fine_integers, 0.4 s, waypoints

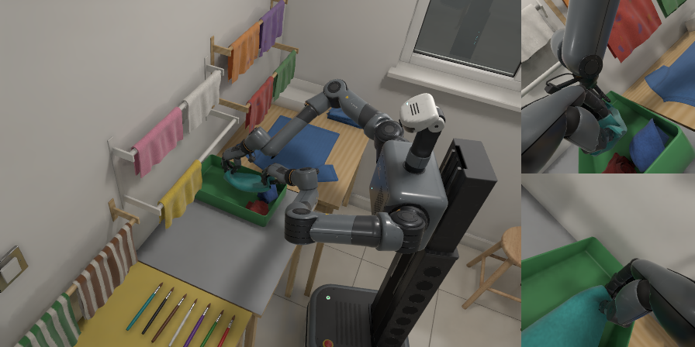R 661 -284 93, -1 0 -100, 99 -11 -1, 1, tips 20 41 121, 25 59 125, 6 58 125, -13 53 121. L 486 -210 137, 29 -21 -93, -77 53 -36, 1, tips 14 -43 121, 25 -59 125, 6 -63 126, -13 -56 122. Base. Camera 465 1039 1346, 4 -73 -68, -99 -12 7
66130,-28409,9338,-23405,-20918,123,61,1988,4138,12140,2459,5912,12475,560,5786,12454,-1307,5263,12109,48624,-20959,13731,-13632,25996,-4870,140,1412,-4299,12069,2460,-5925,12483,560,-6253,12583,-1331,-5556,12198,0,0,0

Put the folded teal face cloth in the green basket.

70332,-30123,5892,-22158,-22273,152,0,2115,6686,10835,2255,3970,11647,560,4849,11954,-1324,5256,12111,52154,-24569,11519,-15027,24956,-4857,0,2054,-6638,10940,2279,-4134,11693,560,-4856,11970,-1335,-5293,12107,1,12,3
